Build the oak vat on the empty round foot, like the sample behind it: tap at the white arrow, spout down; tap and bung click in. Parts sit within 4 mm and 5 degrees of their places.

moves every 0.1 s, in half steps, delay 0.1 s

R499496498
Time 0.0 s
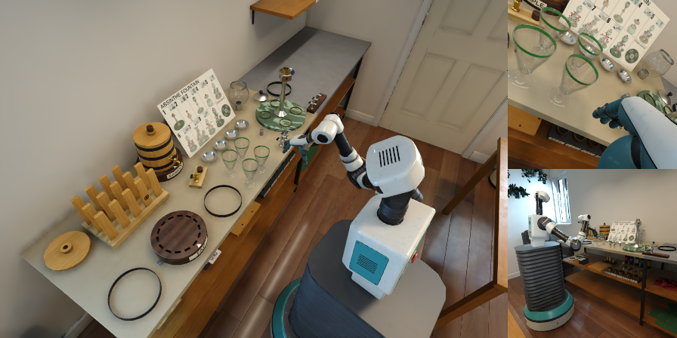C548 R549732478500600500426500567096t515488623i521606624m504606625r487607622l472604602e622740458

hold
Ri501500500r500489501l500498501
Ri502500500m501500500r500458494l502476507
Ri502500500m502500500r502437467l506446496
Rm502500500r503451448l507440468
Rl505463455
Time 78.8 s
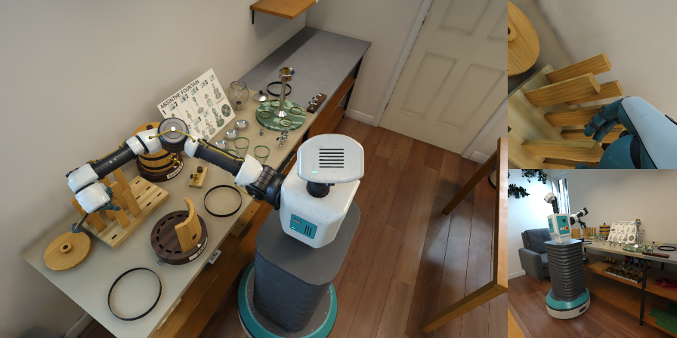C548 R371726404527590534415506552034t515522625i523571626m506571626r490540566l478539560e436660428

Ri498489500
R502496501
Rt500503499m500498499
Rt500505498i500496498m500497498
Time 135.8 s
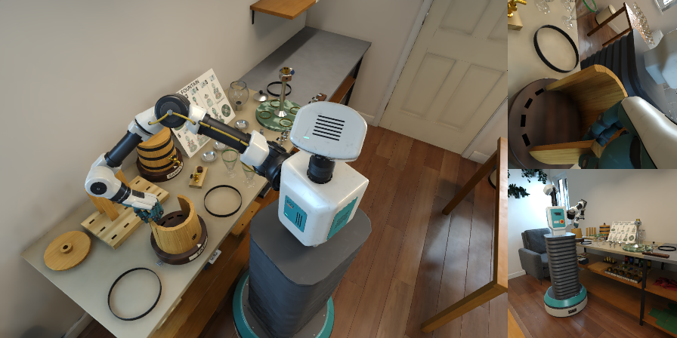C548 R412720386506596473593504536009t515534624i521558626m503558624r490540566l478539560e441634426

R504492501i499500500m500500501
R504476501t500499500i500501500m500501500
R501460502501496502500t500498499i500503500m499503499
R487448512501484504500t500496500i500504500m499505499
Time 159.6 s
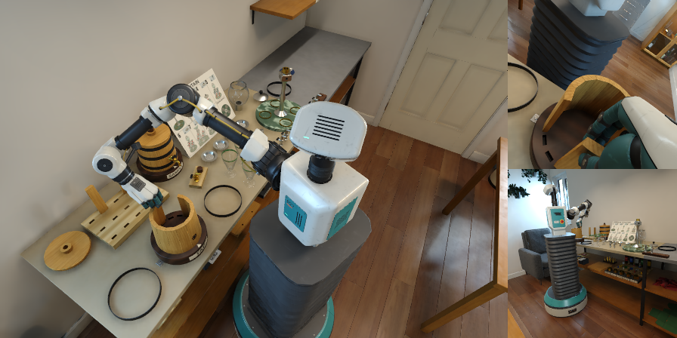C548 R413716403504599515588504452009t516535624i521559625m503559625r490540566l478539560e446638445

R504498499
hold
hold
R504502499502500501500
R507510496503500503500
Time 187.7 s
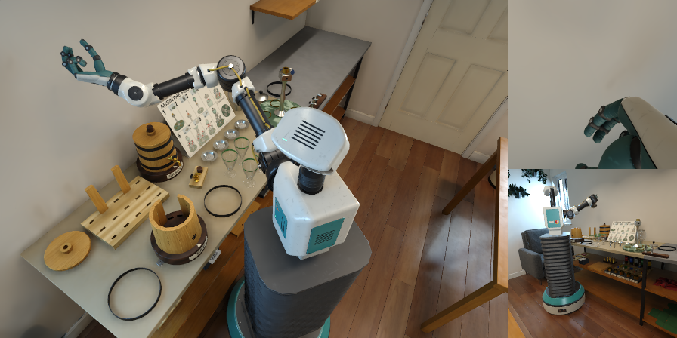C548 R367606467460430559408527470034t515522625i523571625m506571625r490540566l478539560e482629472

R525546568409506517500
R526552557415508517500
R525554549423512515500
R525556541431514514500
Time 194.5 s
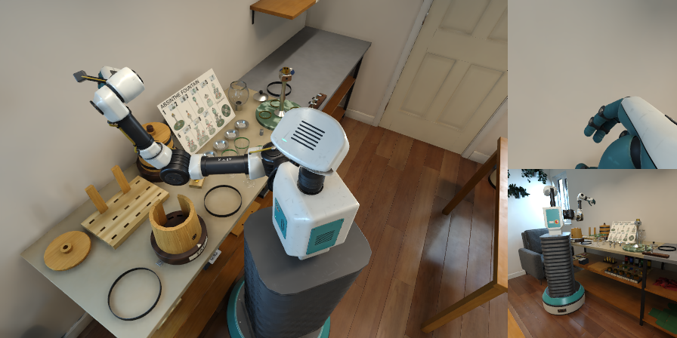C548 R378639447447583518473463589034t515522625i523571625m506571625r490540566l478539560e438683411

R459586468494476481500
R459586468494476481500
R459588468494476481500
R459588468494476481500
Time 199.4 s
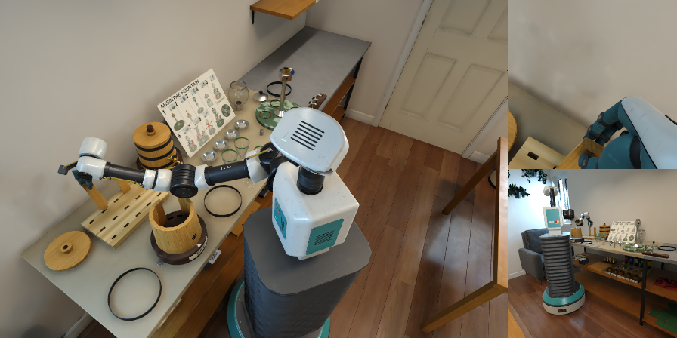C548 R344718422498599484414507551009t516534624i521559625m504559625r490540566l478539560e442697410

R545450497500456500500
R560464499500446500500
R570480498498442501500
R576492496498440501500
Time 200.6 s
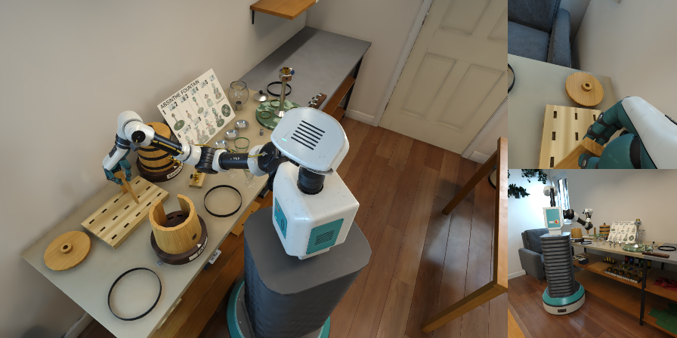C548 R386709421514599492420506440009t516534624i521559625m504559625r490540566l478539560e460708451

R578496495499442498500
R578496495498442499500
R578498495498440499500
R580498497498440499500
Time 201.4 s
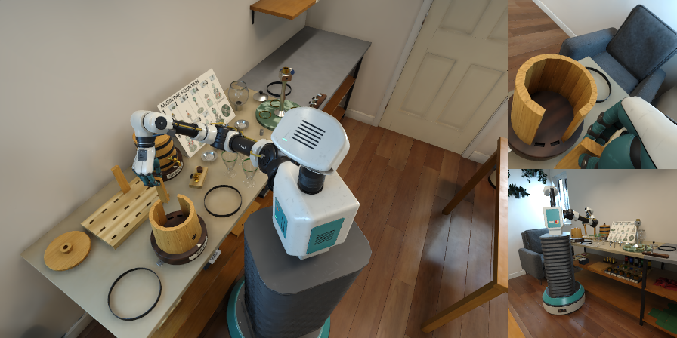C548 R417709421515599505490507401009t516534624i521559625m504559625r490540566l478539560e472697471

R564496489498454501500
R546496478500470500500
R529496470499486498500
R511496476
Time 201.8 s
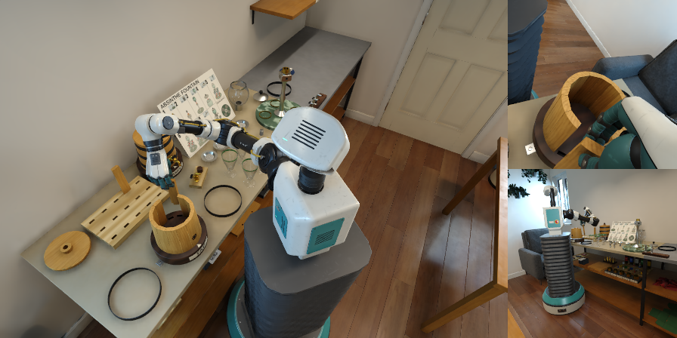C548 R426709418513599509512507401009t516534624i521559625m504559625r490540566l478539560e474695473

R505498488
hold
hold
hold
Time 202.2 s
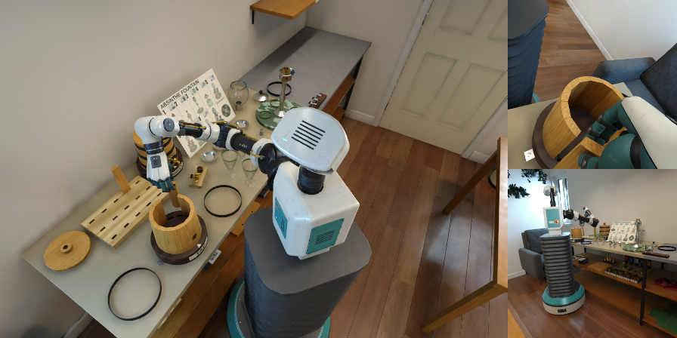C548 R427709416514599508513506401009t516534624i521559625m504559625r490540566l478539560e473697472

hold
R498504494496500495500
R495514491491498492500
R499518484491498492500
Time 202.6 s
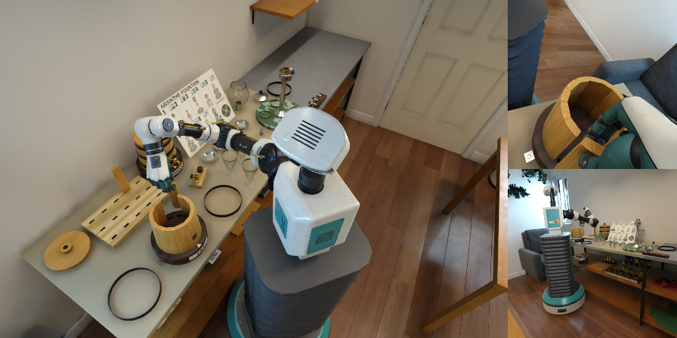C548 R426711415517598505513503401009t516534624i521559625m504559625r490540566l478539560e473699470

R505514482495498497500
R507510483
R507510489
R507510494
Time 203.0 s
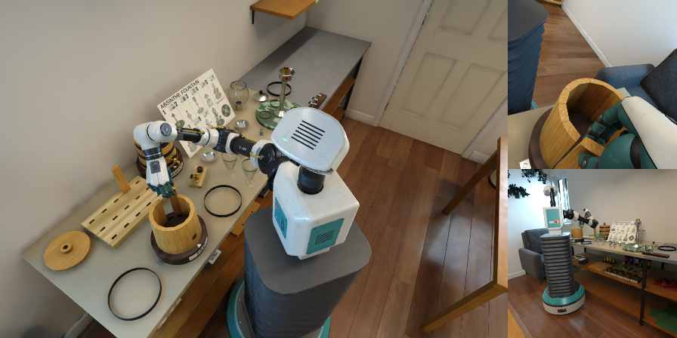C548 R427714412519598503514500401009t516534624i521559625m504559625r490540566l478539560e473702469

R503510497
R501510498
R501508498
R501504498
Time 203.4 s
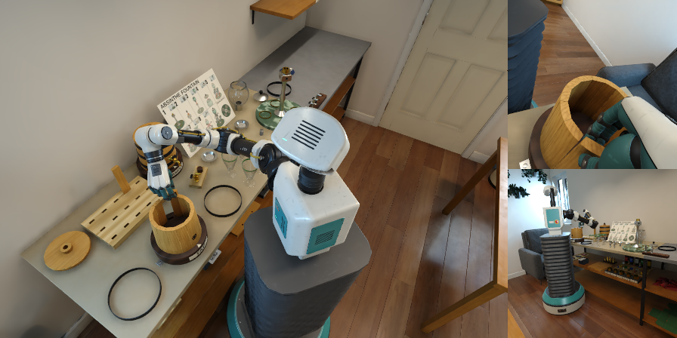C548 R427716412519598503514500401009t516534624i521559625m504559625r490540566l478539560e474703469

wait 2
R502496499
hold
R503502497502500501500
R504508493505500503500
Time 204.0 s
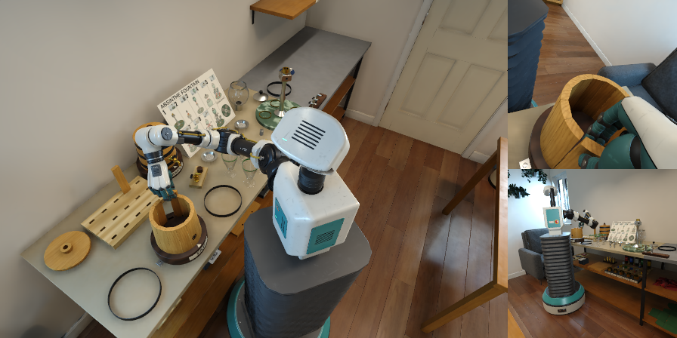C548 R427717412518598504514501401009t516534624i521559625m504559625r490540566l478539560e474703469

R505512490505500503500
R503512491504500501500
R502506493504500501500
hold
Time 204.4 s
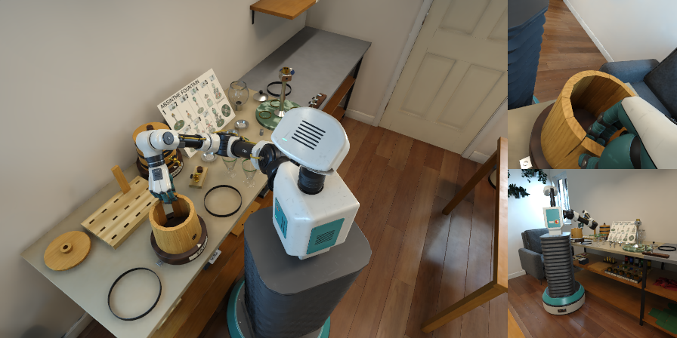C548 R427720411517598507514504401009t516534624i521559625m504559625r490540566l478539560e474707467

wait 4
R502498499
hold
hold
hold
Rt499501500i500499500m500500501
R502494499t500499500i500499500m500499500
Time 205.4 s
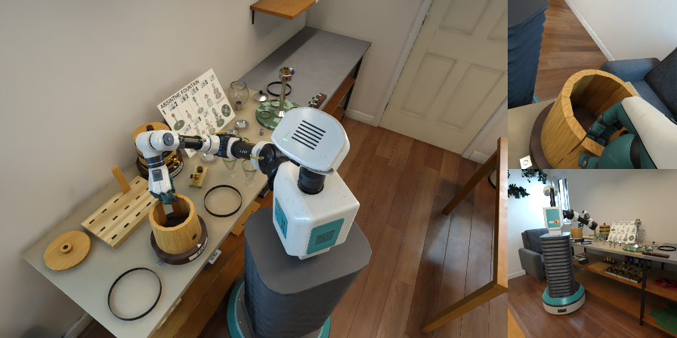C548 R427720411517598507514505401010t515534624i521559626m503559625r490540566l478539560e474707467

R502478499t500498500i500502500m500502500
R496458499500504500500t500497500i499504500m500504500
R472448504501518504500t500491500i500512500m500511500
R442454509502532506500t500491500i502510500m501510500
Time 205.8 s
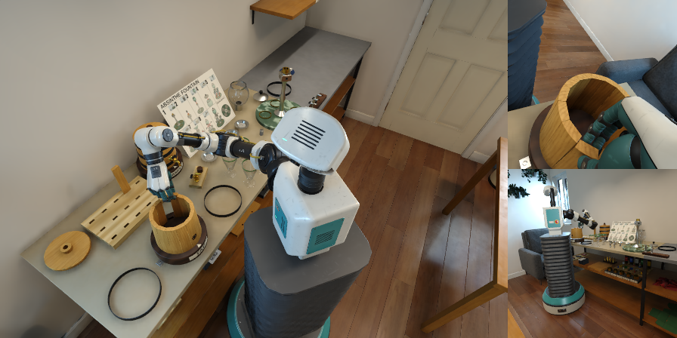C548 R425714412517598506509505401020t515529625i520564626m503564625r490540566l478539560e471704466

R417470517502546508500m502507500
R405488524504556507500i502502500
R403498531504560505500m502501500
R406500535504562505500i501500500
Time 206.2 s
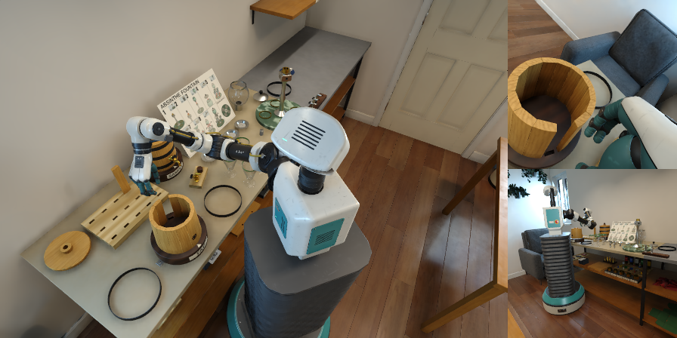C548 R409711415515599503478507403033t515523624i523571626m505571625r490540566l478539560e467705462

R409500538506562505500
R414500541507560504500
R418500541507560502500
R425500543507562502500
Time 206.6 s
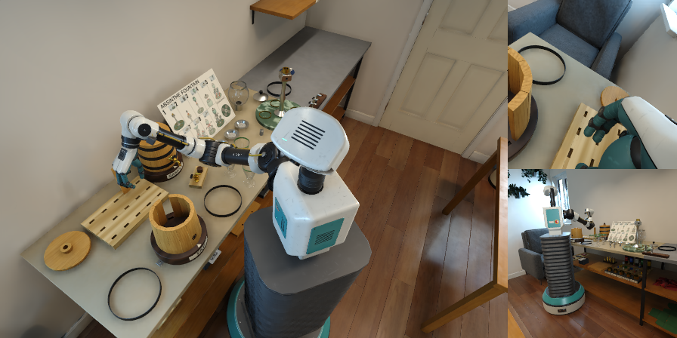C548 R388711425514599500435509424033t515522624i523571626m506571625r490540566l478539560e460707452

R432500546507562502500
R437500546508560500500
R441502547510560499500
R448502543512560498500
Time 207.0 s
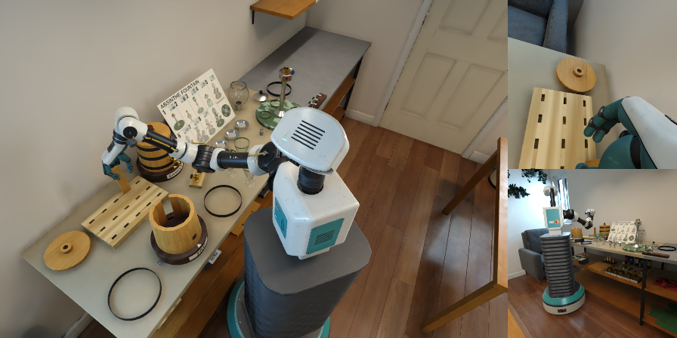C548 R376712433514599498412512453033t515522624i523571626m506571625r490540566l478539560e456706446

R456502540515560500500
R462500539518560499500
R467500537520560498500
R472500531523558499500
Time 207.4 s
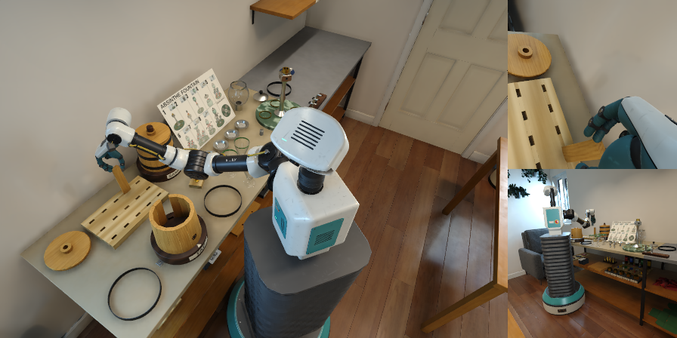C548 R366713442516599501401516495033t515522624i523571626m506571625r490540566l478539560e450704436

R476502526527554500500
R479504521529552500500
R485506513527544500500
R492508507526536503500
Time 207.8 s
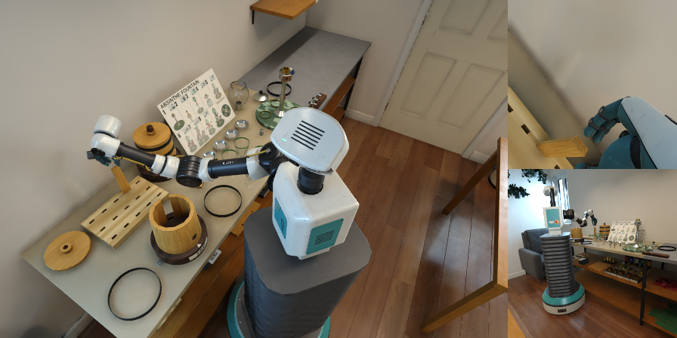C548 R361714448519597513408513538033t515522624i523571626m506571625r490540566l478539560e444699422

R497516503522526504500
R498520501517518501500
R500514500511510501500
R501504498
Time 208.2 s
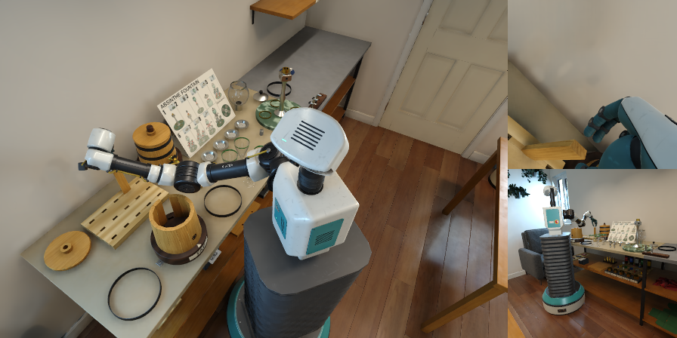C548 R359718448521595522415507552033t515522624i523571626m506571625r490540566l478539560e444700417

hold
hold
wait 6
R504498499e501490502
Re504484501
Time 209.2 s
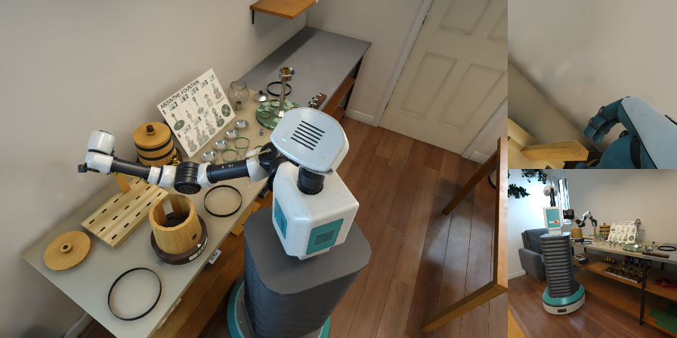C548 R360718448520595522415506552033t515522624i523571626m506571625r490540566l478539560e444701417

R504496499e506476500
Re508474500
Re508470500
Re510466499
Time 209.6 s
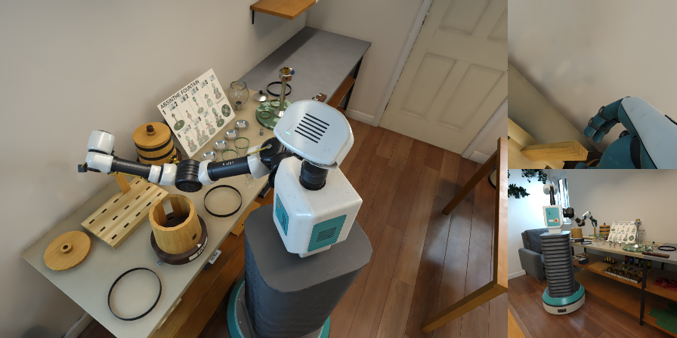C548 R360718449520595522415506552033t515522624i523571626m506571625r490540566l478539560e446696417

R504498499500500500500e508464500
R504498499e508466500
Re506470498
R503496497e504474499
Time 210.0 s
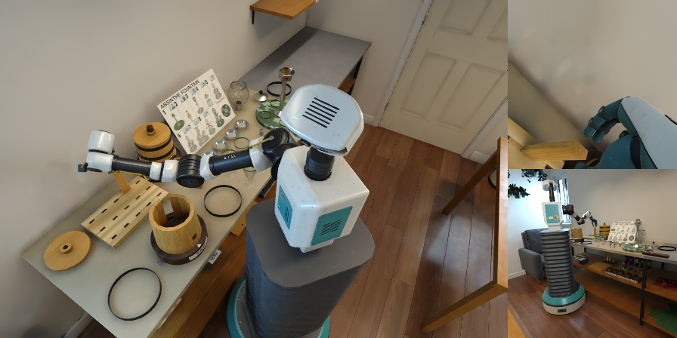C548 R360718449521595522415507552033t515522624i523571626m506571625r490540566l478539560e448689417

Re502478499
hold
hold
hold
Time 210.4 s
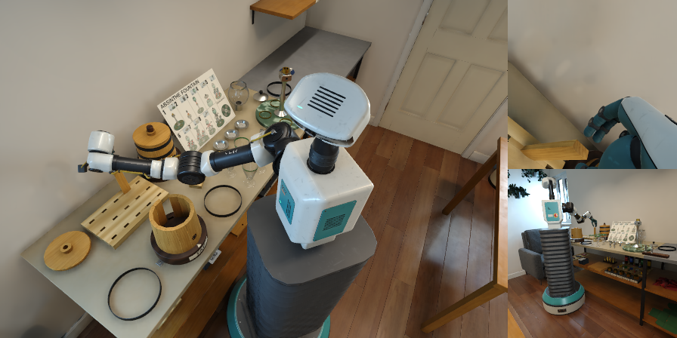C548 R360718448521595522415507552033t515522624i523571626m506571625r490540566l478539560e449687417

R502492499
hold
hold
R505510496
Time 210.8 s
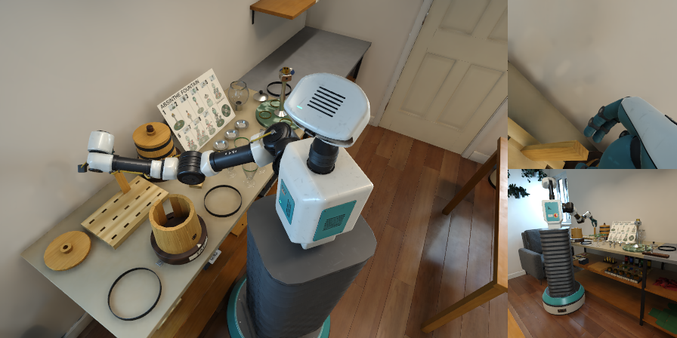C548 R360718449521595522415507552033t515522624i523571626m506571625r490540566l478539560e449687417

R505528496
R505536496
R504528499
R502514499
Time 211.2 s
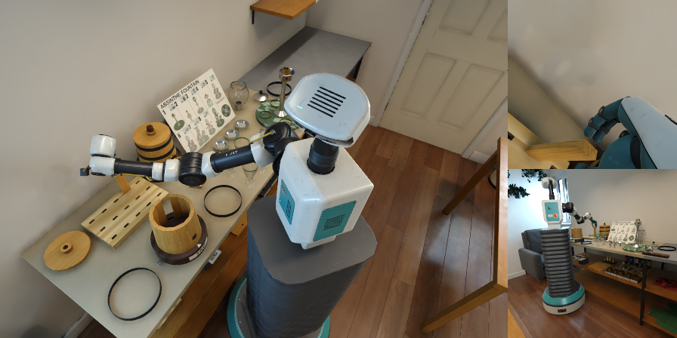C548 R360724448521595522415507552033t515522624i523571626m506571625r490540566l478539560e450689417

R502502499
hold
hold
hold
R504496499t501508500i498494500m498492500
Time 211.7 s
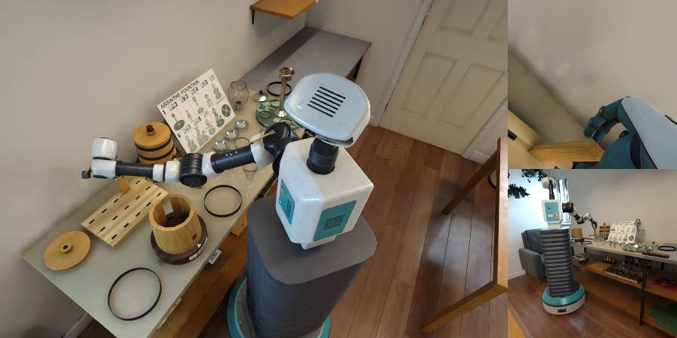C548 R360725448521595522415506552033t515522624i523571626m506571625r490540566l478539560e450689416

Rt501513500i498488500m498487500
Rt501511500i498489500m498489500
hold
hold
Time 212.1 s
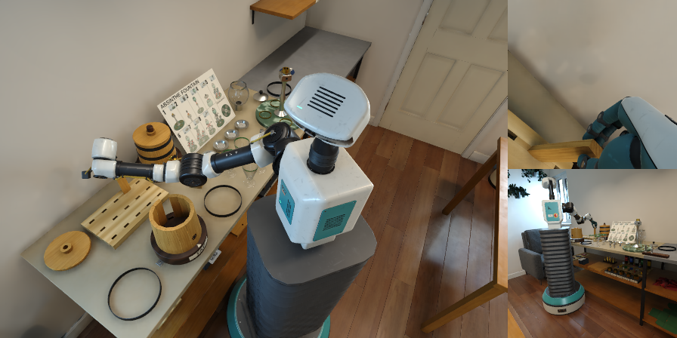C548 R360726448521595522415506552012t516533625i521560626m504560626r490540566l478539560e450690416

Rt500504499i500496498m500497499
Rt500506499i500495498m500496499
Rt500508498i500494498m500495499
Rt499510497i500494498
Rt499511496m501496498
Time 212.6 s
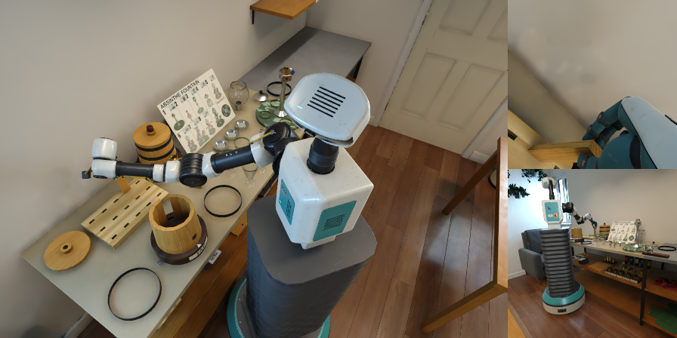C548 R360726448521595522415506552010t516533625i521559625m504558626r490540566l478539560e450690416

Rt499513496i499494498
hold
R503492497
R503476497
